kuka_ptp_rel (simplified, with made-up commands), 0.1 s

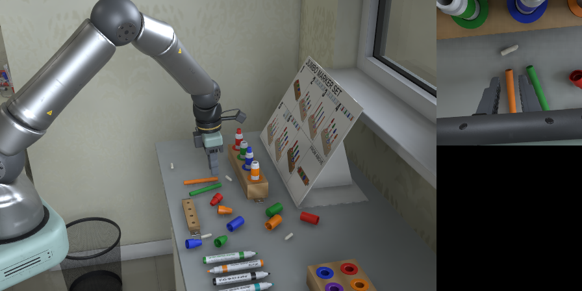R joints 25 42 27 102 -30 40 -133, 578 -52 43, 6 -3 -100, -47 -88 0, 25. Torso joints 457. Base. Camera -209 -1051 763, 56 69 -46, 77 -64 -2

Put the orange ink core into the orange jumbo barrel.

PTP_REL {A1 -0.30, A2 0.63, A3 -0.39, A4 -0.02, A5 -0.37, A6 -0.60, A7 0.30}
